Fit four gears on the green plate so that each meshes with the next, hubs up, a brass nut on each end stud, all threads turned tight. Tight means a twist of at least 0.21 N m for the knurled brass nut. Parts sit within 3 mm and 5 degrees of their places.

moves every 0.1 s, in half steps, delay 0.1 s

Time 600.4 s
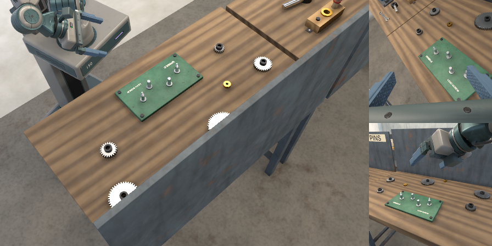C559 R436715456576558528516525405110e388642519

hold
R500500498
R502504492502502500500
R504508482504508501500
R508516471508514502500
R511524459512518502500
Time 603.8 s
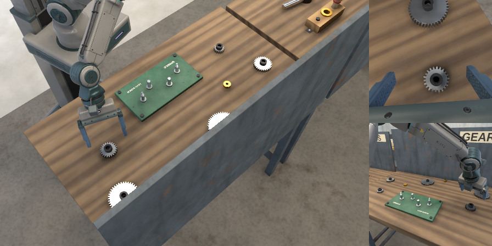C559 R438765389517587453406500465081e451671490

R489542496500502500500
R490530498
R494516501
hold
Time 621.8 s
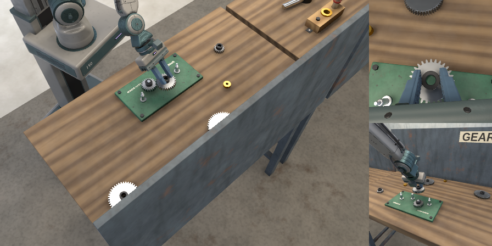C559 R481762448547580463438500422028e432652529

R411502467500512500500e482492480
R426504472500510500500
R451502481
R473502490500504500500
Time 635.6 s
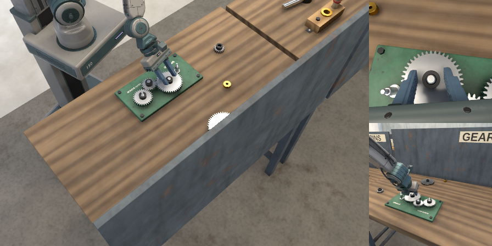C559 R489773460548581466442500418040e443660537

R537464536500488502500
R556476553500482502500
R568488565500478502505
R578498574500474502500e507506516
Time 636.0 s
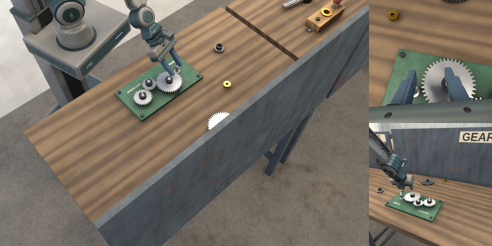C559 R498766469551581471451500413048e432653535

R582500577502474500503e516512520
R580502578502474500500e520516521
R578500578502474500500e522518521
R580500578500474502500
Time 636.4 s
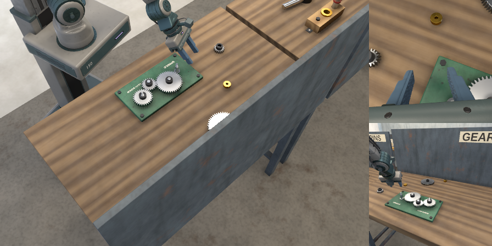C559 R514766485554582481468500405051e436657540

R580500576500474502505
R577506573502474500500
R568512565502478500500
R556522555500484500500e534534523
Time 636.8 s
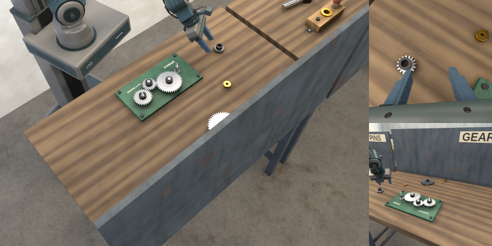C559 R530767501555583492486500401056e443662544

R544526544500490500500e532532521
R527526526500494498500e524524513
R514520511e518514504
R505512505
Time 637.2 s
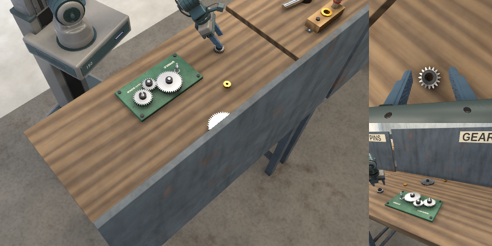C559 R538772509556583495492500400056e447667547

R502504502500500500500
R500500500
hold
hold
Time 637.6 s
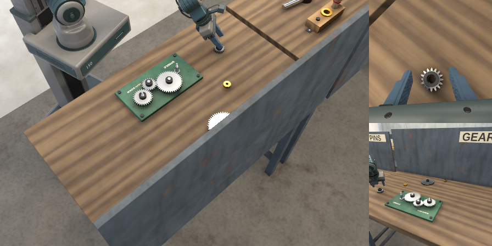C559 R539774509556583496492500400056e448668548

R500504500
R500510498
R502520498
R502530500
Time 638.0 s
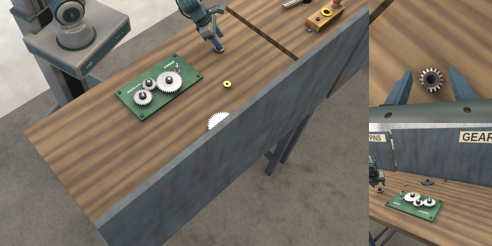C559 R539775509556583496492500400056e449668548

R502530500
R500522500
R500510500
hold
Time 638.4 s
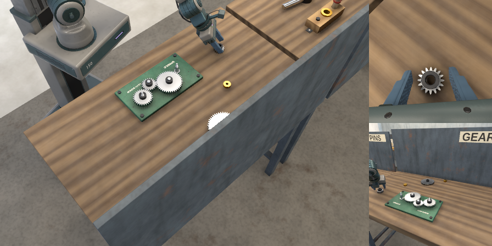C559 R539780509556583496492500400056e452671548

hold
R500500500500500500460
R500500500500500500460
R500500500500500500460
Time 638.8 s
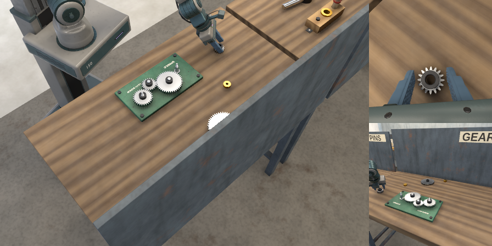C559 R539780509556583496492500400027e452671548

R500500500500500500473
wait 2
R500492500
R500480500
R500460500
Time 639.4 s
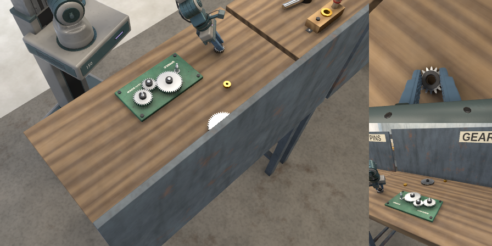C559 R540780509556583496492500400028e452671548

R496444499
R489432494e463470502
R481432484500504500500
R463446472500506500500
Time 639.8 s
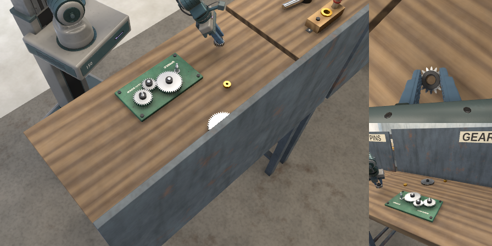C559 R538766508556583495492500400028e444664547

R446464458500508500500
R426482444500510500500
R415492437500514500500
R410498434502514500500
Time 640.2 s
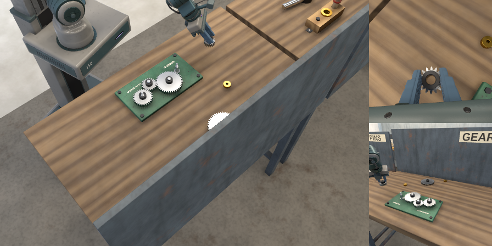C559 R524761497556583491484500401028e434656541

R410498434500514500500e457470462
R412500434500514502500e458474465
R415502439500512502500e458478465
R424502443500510500500e464482466
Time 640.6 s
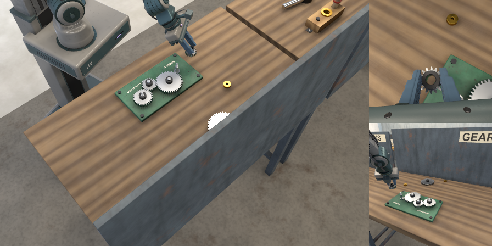C559 R505761484554583486475500403028e425650532

R439504452500510500500e475488474
R459504471
R477504485
R489502494
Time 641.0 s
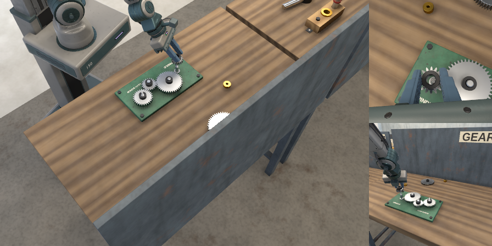C559 R496762477553583484470500404028e422648529

R498502498
hold
hold
R502504500500502500500
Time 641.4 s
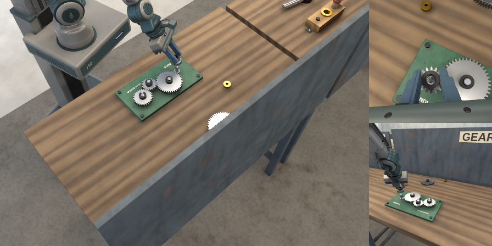C559 R496762476553583484470500404028e422648528

R504510501
R504520501
R502526500
R500530500
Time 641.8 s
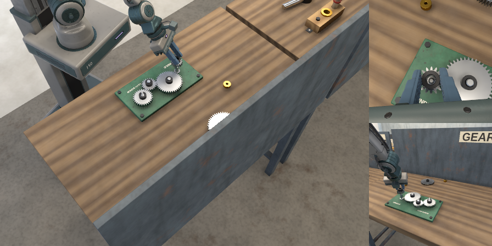C559 R496766477553583483470500405028e427650530

R500532500
R500532500
R500530500
R500524500
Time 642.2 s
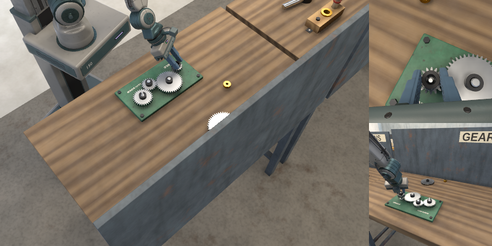C559 R496773477553583483470500405028e435655533

R498520500500502500500
R500512500
hold
hold
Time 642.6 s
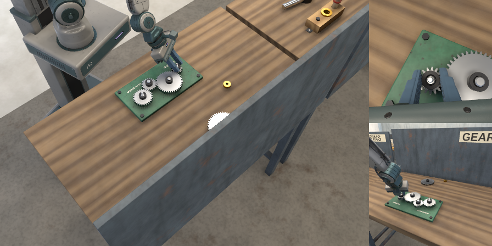C559 R496775477553583483469500405027e438657535

R500500500500500500515
hold
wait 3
R500498500
R500498500498498500500
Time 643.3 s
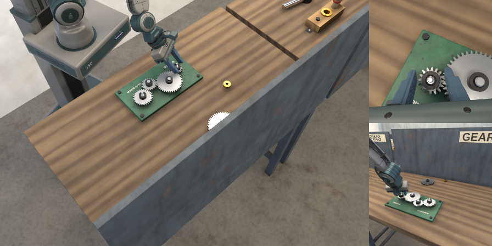C559 R496775477553583483469500405042e438657535

R500494500491486502500
R500488500483472505500
R500476500469452510500e483492513
R500466500458434514500e476490515
